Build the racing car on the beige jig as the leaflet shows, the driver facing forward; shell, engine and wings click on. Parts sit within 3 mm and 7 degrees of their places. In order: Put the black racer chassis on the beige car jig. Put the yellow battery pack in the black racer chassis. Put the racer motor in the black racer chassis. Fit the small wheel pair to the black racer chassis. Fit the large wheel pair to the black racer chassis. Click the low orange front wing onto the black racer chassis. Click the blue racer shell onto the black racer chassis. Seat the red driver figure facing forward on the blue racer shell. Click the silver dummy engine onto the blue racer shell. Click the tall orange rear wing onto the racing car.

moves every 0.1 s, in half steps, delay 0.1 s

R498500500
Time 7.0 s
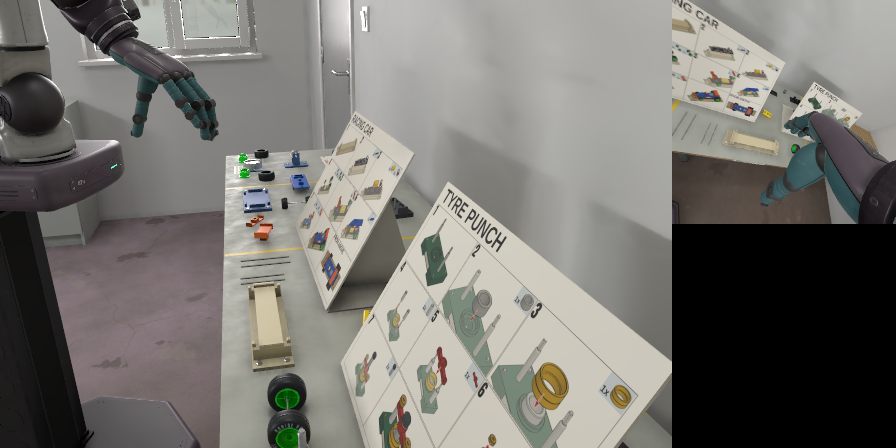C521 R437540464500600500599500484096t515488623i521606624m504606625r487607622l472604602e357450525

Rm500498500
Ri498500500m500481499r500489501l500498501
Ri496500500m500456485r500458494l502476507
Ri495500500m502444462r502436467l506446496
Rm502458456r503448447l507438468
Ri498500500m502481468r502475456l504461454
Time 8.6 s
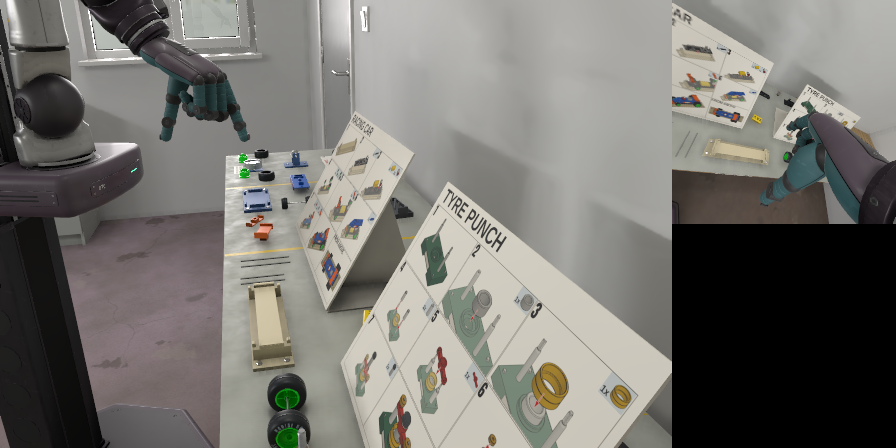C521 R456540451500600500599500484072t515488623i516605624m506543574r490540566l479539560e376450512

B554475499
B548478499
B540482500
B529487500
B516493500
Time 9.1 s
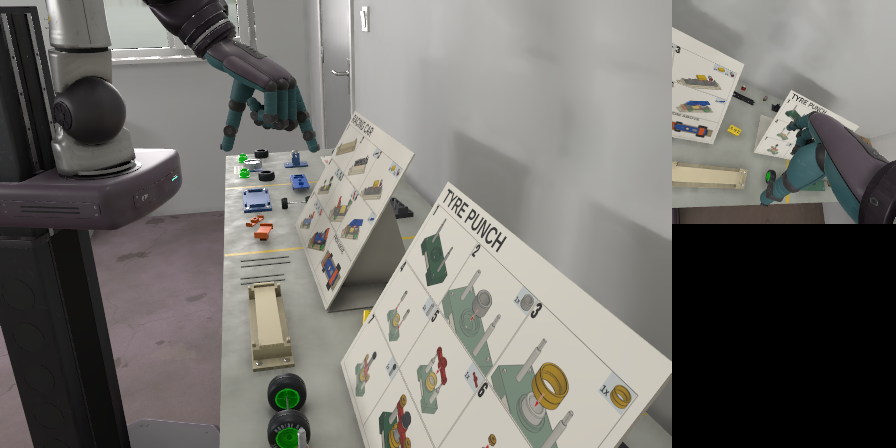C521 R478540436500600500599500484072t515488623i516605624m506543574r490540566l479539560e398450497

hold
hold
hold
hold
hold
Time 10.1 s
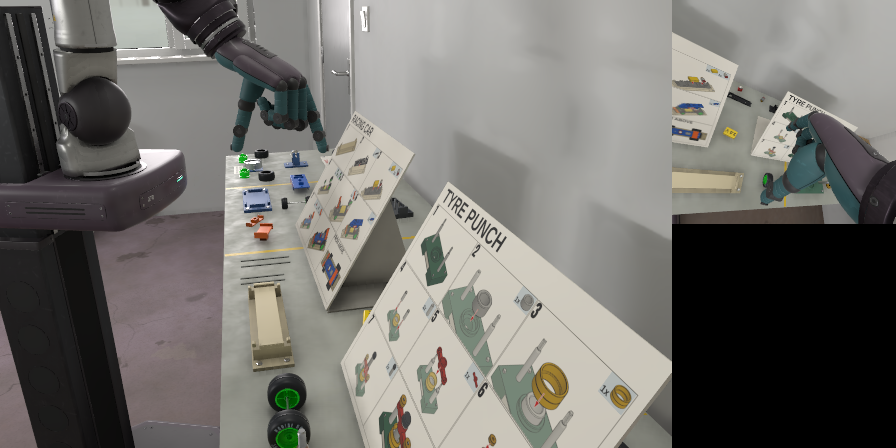C521 R481539435500600500598500481064t515493624i516600625m506543574r490540566l479539560e399450496

R573498499498534498500t500513500i500487500
R592498499498540498500t500512500i500487500
R602496501497546496500t500513500i500487500
R611496501497548496500t500513500i500487500
R613496501497550496500t500512500i500488500
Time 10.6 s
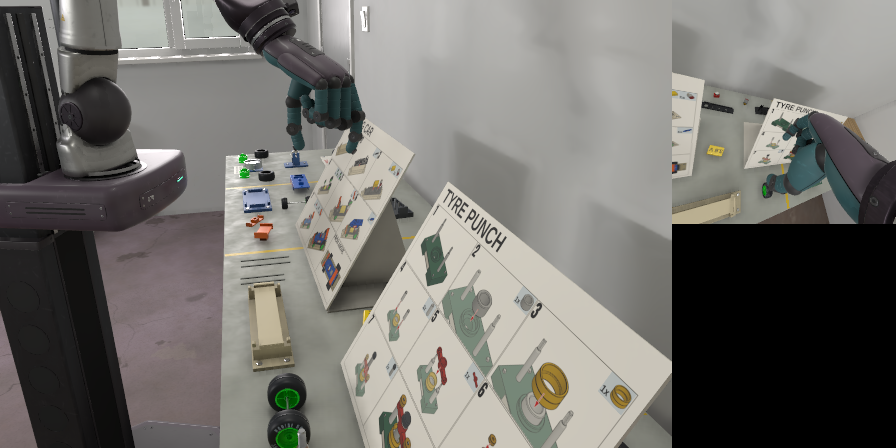C521 R498539435500600499589499455033t515513624i516579625m506543574r490540566l479539560e408451494

R613496501497550496500t500510500i500489500
R611496501497550496500t500509500i500496500
R610494499495550495500t500502500i499496500
R610494499495550495500t500503500
R610496499495550497500t500502499i500496499
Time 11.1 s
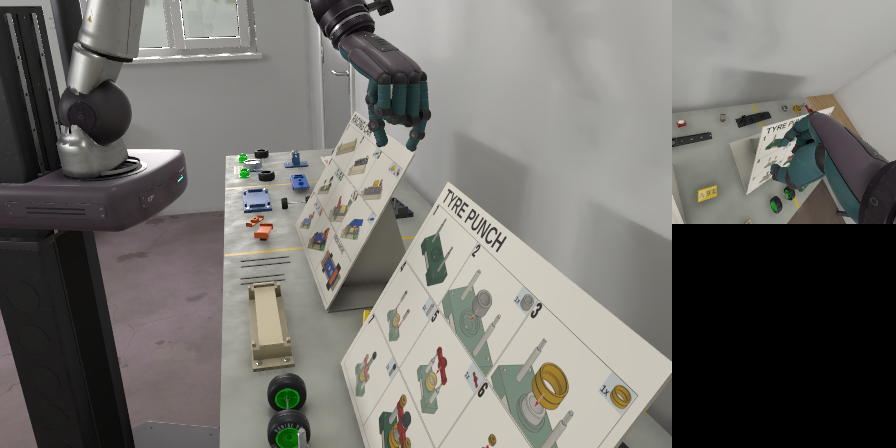C521 R522539435501600497569497427018t515523624i515569625m506543574r490540566l479539560e430457500

R610502499495550497500t501514497i502486497m500500498r500501498l500500498
R611516495495550497500t500504499i500496499m500501500r500500499l501500500
R608532489495548497500t501511498i501490498m500500498r500500498l500500498
R598556481497542496500t499494502i498508502m500500502r500500501l500500501
R584574474498536498500i499507502
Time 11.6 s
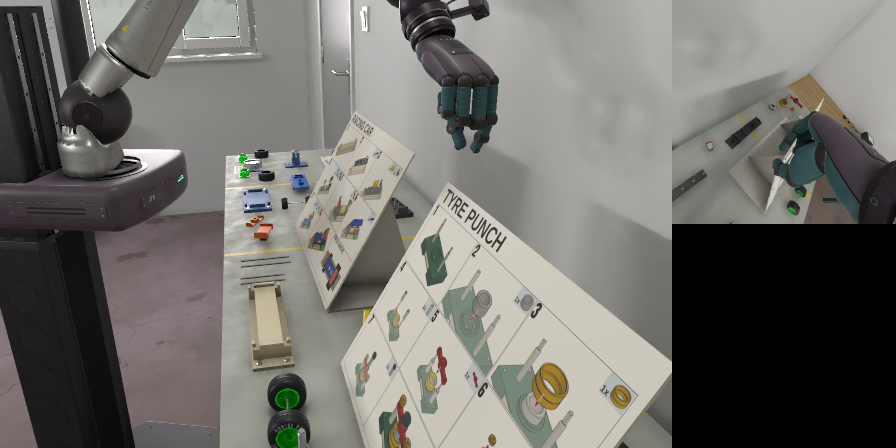C521 R544543434501600494540494409003t516533623i516560624m506543573r490540565l478539558e455475505

R565590468500528498500m500500502
R548600465499520496500
R533604462501514496500
R523608464501508496500
R517608464501506496500
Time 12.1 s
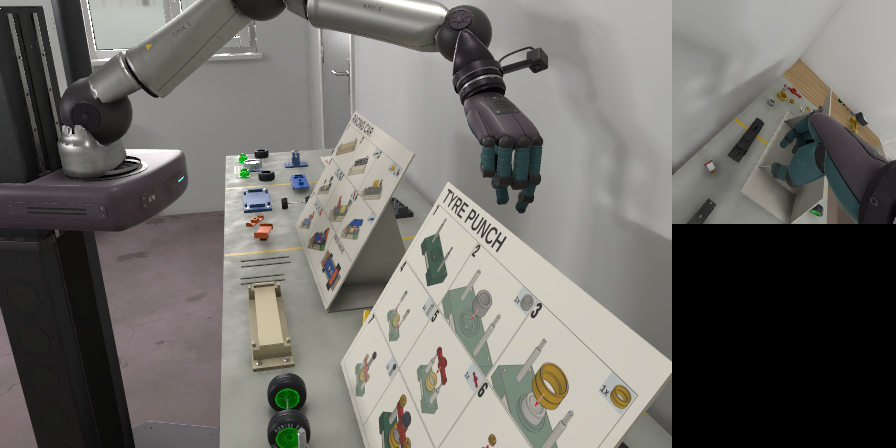C521 R555563427502600493526493404015t515526625i515567626m506543575r490540566l478539559e469493501

R515610464
R515610462499504496500
R515610464
R513610463502504498500
R513608465502504498500
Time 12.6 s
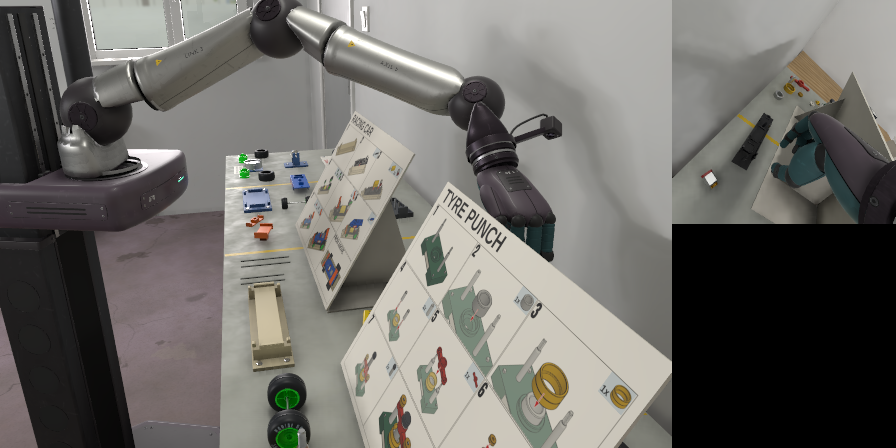C521 R559585420503600493523493403015t515526625i515567626m506543575r490540566l478539559e476508495

R511600465501504496500
R510588471
R508564478500502498500
R503542487500502498500
R500522492
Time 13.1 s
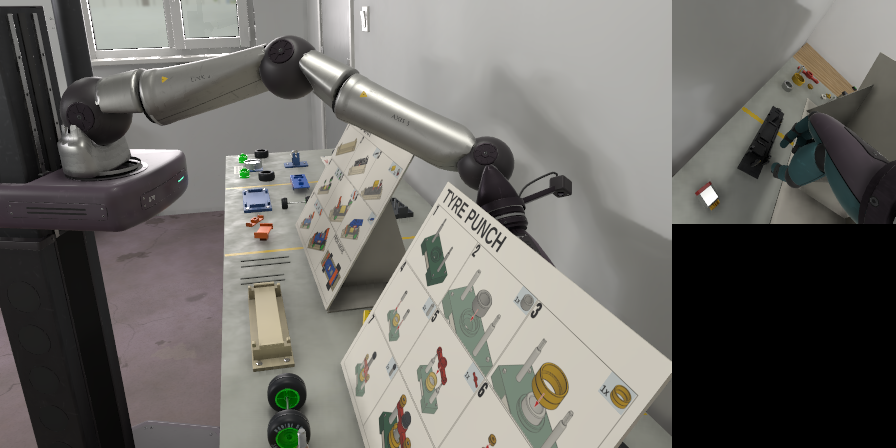C521 R561602414504600494521493403015t515526625i515567626m506543575r490540566l478539559e479522488

R499510496
hold
R498502498
hold
hold
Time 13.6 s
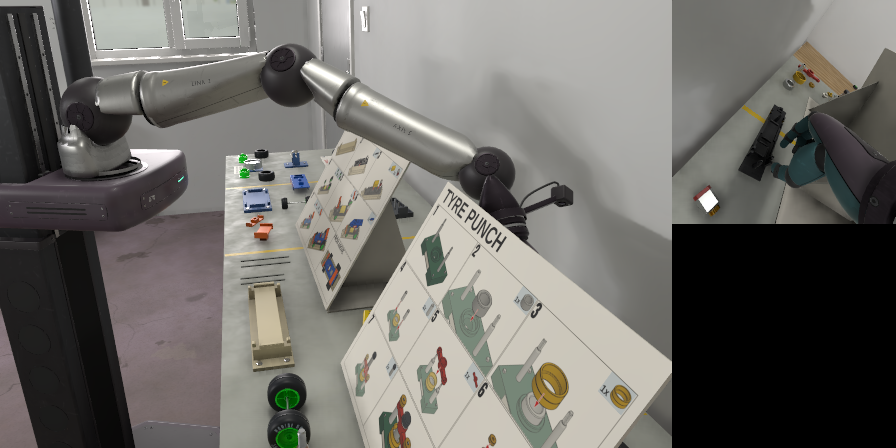C521 R561604414505600494521493402015t515526625i515567626m506543575r490540566l478539559e479523488

hold
hold
hold
hold
R496496501
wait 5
Re497496486
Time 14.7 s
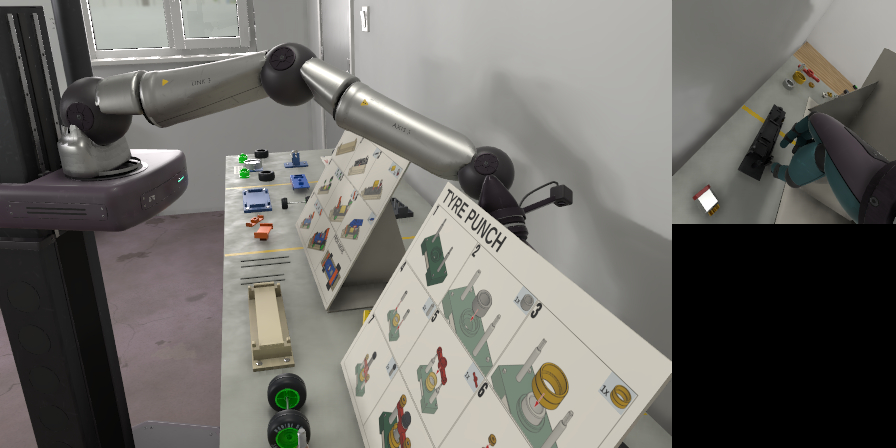C521 R561604414505600494521493402015t515526625i515567626m506543575r490540566l478539559e479523488

Re495490477
Re491484467
Re490484463
Re490486463
Re489488468
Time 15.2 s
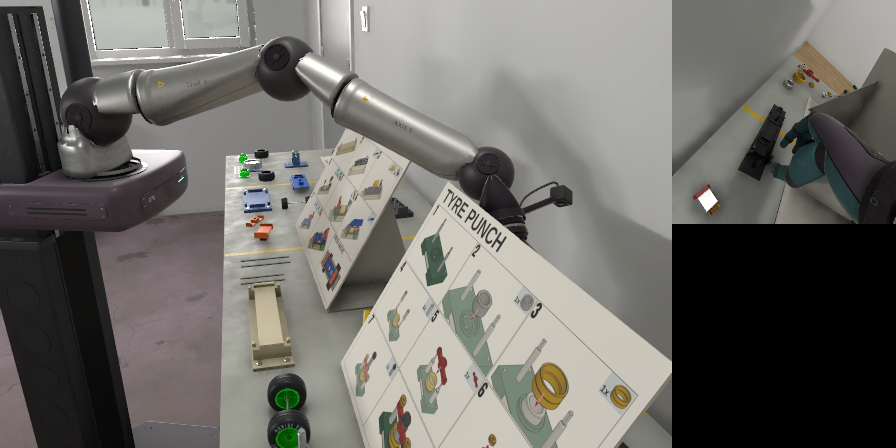C521 R561604414505600494521493402015t515526625i515567626m506543575r490540566l478539559e478520482

hold
hold
hold
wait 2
R496510501
R494520501
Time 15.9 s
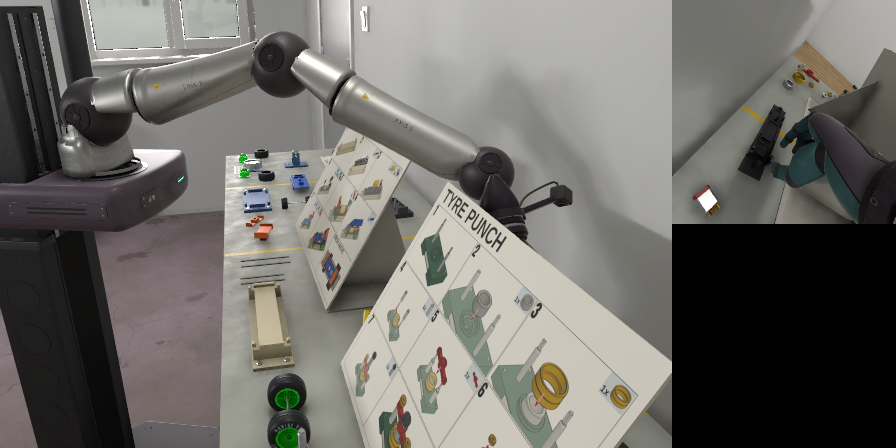C521 R561604414505600494521493402015t515526625i515567626m506543575r490540566l478539559e477519480

R494534501
R496538501500502500500t500507500i500494500
R498538500
R498532500i500494500
Rt500506500i500494500
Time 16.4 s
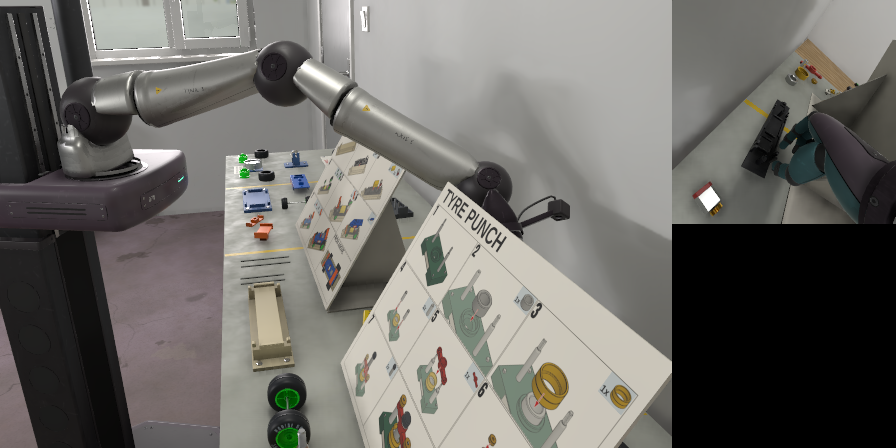C521 R561610414505600494520493402007t515531625i515563626m506543574r490540566l478539559e478524480

Rt500505500i501494500
R498502500t500505500i501493500
Rt501508497i502491497m500500499r500500499
Rt502516494i503483493m500500497r500500497l501500497
Rt503523490i504477489
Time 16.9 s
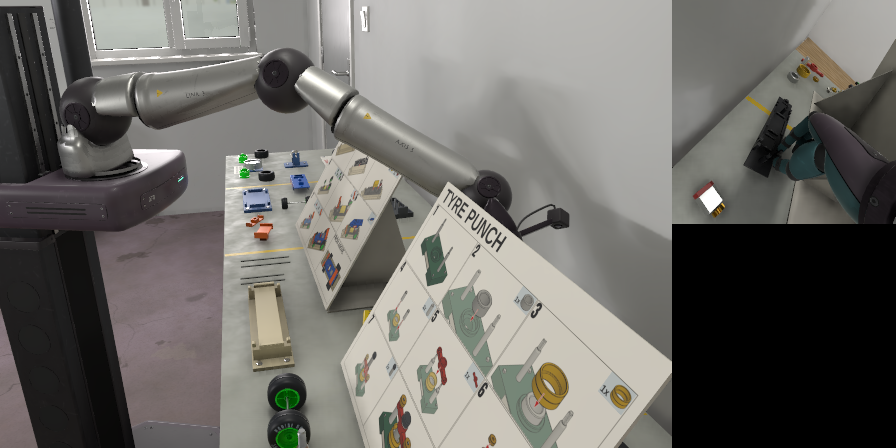C521 R561612414505600494520493402002t515534625i516559626m506543574r490540566l478539559e478525480

Rm500500497r500500497
Rt502523491i503477490m500500497r500500497l501501498
Rm500500497l501501498
Rt503523491m500500497r500500497l500500498
R498490498m500500497r500500497l500500498
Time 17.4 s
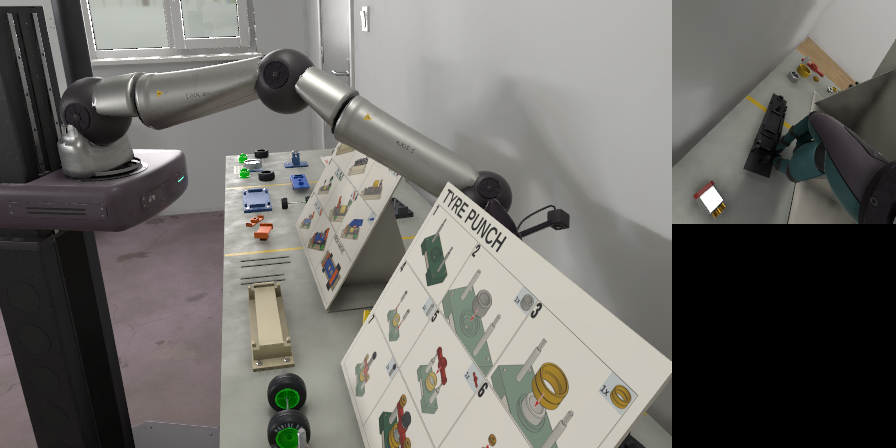C521 R561613414505600494520493402000t514536624i520558626m506544569r490540561l479540555e478525480

R498472498
R498452500t505523491i500477489m500500497r500501497l500501498
R498436500
R498438500t508522491m500500497l500501498
R498452500
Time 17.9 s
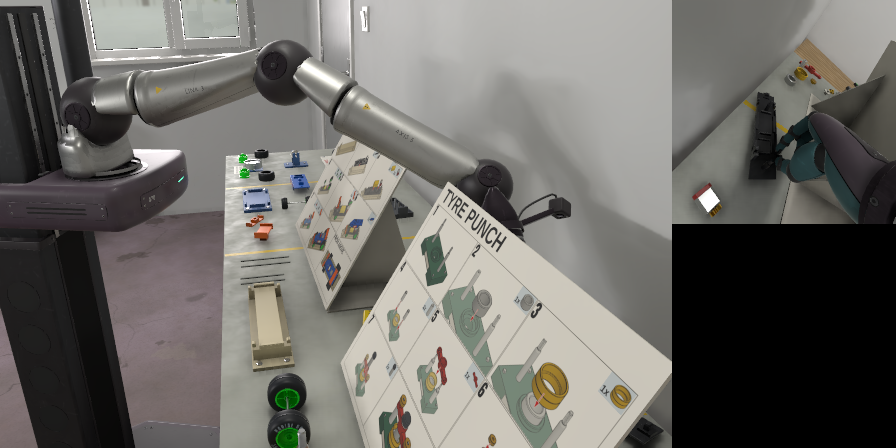C521 R561605414505600494520493402000t512536624i520557626m506544565r490541557l478541552e477519480

R498468500t509523491m500501498r500501499l500501499
R498480500
hold
Rt509523491m500501500r499502499
hold
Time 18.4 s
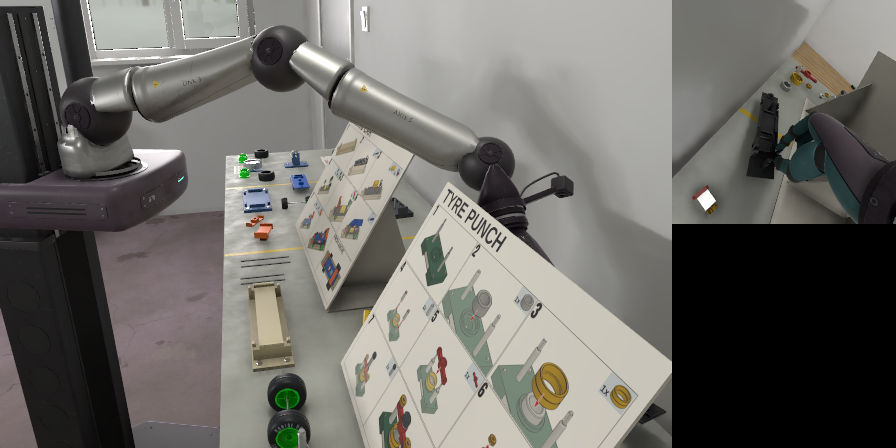C521 R561600414505600494520493402000t514536624i520558626m506545563r490542556l478542551e476516480

hold
R496478501
R495456503
R493420504500498498500
R491394506
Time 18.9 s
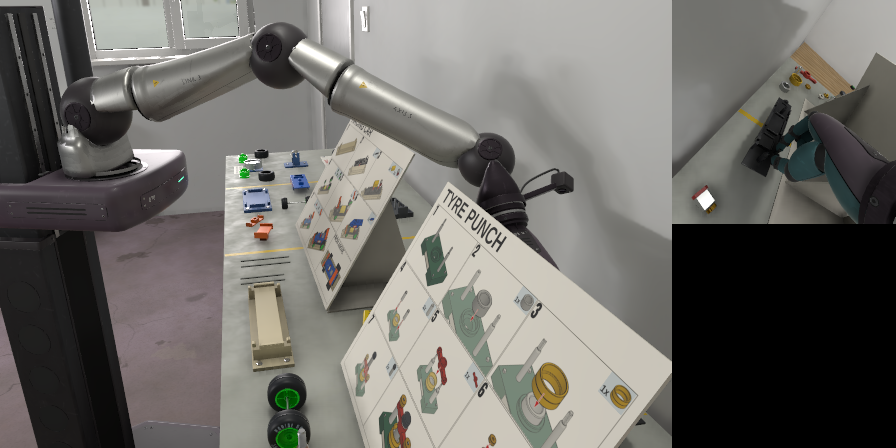C521 R561596414505600494520493402002t519535624i519558626m506545563r489543556l478542551e475512481

R489364506502498498500
R487346507502498498500
R487336507502498498500e459416498
R484332510502496498500
R470334512502488498500
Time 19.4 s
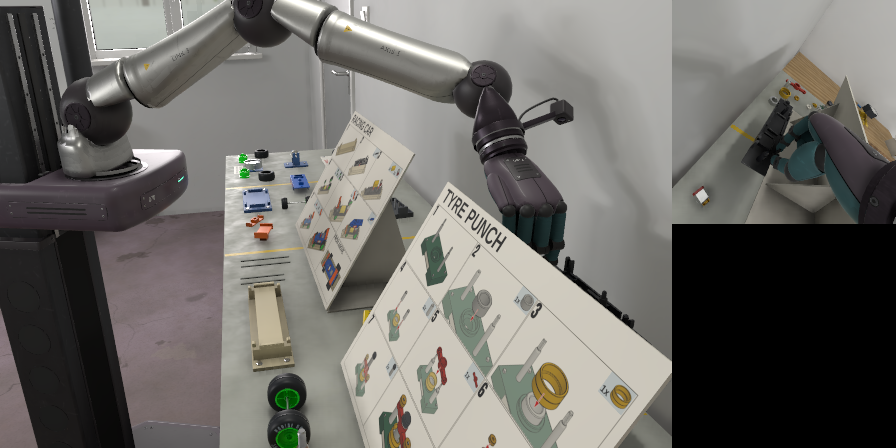C521 R559568416507600494522493403002t520535624i519558626m506545563r489543556l478542551e468494482

R452342516500476498500
R417364522500454498500
R387392528502434498500t502523491i501477490
R362430533502418500500
R353460537502410500500
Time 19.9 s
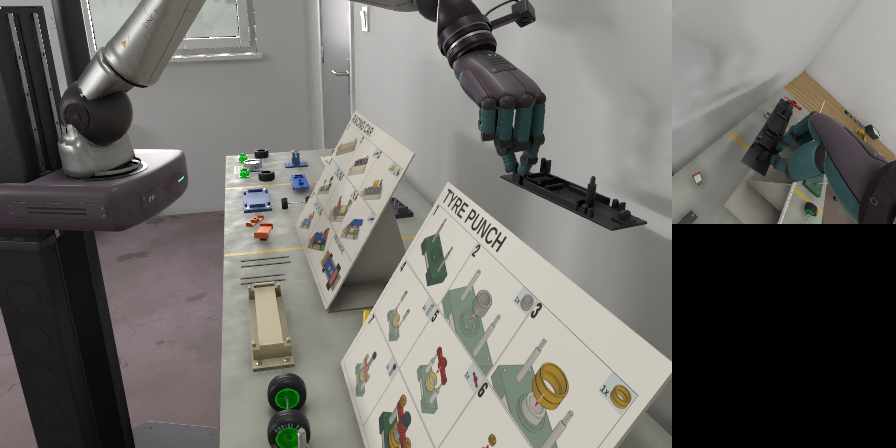C521 R545540419509600497547493412001t520535624i516558626m506545563r489543556l478542551e444468483

R358482536500410500500t500523491i504478491
R370492534500416498500
R380496531500422498500t497522491i504477490
R388502530500424500500t496516493i502483492
R391508527500424500500
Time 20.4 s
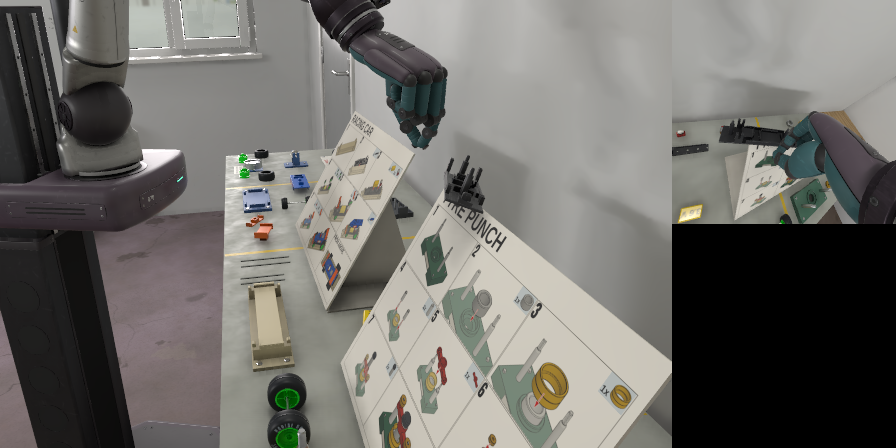C521 R518537426509600503588493453000t521543622i519552624m506545563r489543556l478542551e413456474

R413510522500436500500t494498502i498500501m500498512r501497510l501497509e418502458
R446506513502460498500t495499502
Ri499498501r500498509
Rt498503499i501496499m500501502r500500503l500500502
R498500500t500513495i503486495m500500498r500500499l500500498
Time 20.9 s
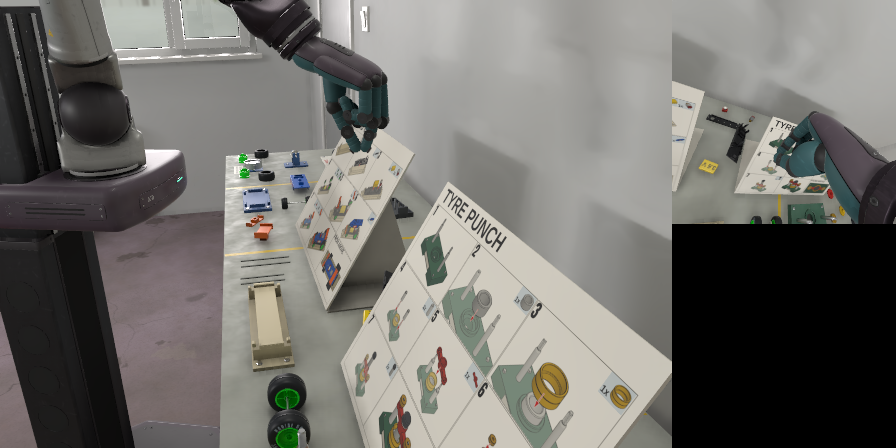C521 R505539430508600505599493484000t516540625i516553626m506543574r490540566l479539560e402456469

Rt500518493i503481492m500500497r500500497l501500497
Rt499509497i501491497m500500497l501501497
R498498500500500500500t499503499i499496499m500500497r500500497l501501497
Ri498497499m500500497r500500497
R498504502498498500500t499502499i500497499
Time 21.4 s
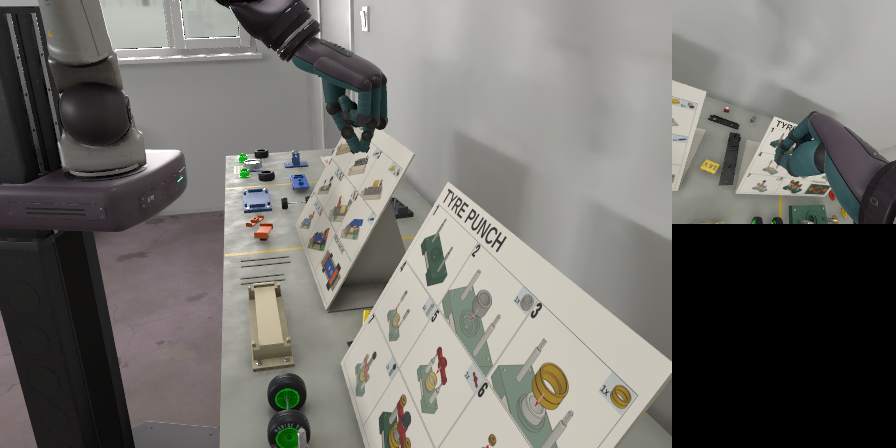C521 R505539430508600505599493485000t516542624i517553626m506544570r490540562l479540556e402456469

R498516509494494501500t499496500i499503500m500500501r500500501l500500501
R499536515490490502500t499489500i498512501m500500504l500500503
R501560522482484504500t499487499i498517500m500500505r500499503
R500582529477478505500t500489500r500500502
R501598533471472506500t500494500i499508498r500500502l500500502
